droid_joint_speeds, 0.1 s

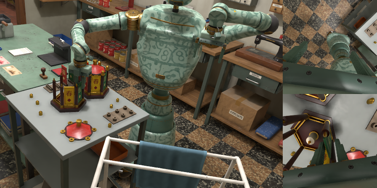R joints 72 61 -74 95 112 -105 64, 475 -366 137, -1 0 -100, -5 100 0, 27. L joints 147 54 -114 120 162 -114 99, 353 239 408, 0 0 -100, 0 -100 0, 110. Torso joints 369. Base. Camera 1612 238 852, -85 -20 -50, -30 95 13

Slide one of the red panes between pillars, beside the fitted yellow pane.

[0.19, 0.04, 0.01, 0.05, 0.24, -0.24, 0.07, 0.76, 0.00, 0.00, 0.00, 0.00, 0.00, 0.00, 0.00, 0.00, 0.000, 0.000, 0.000, 0.00]
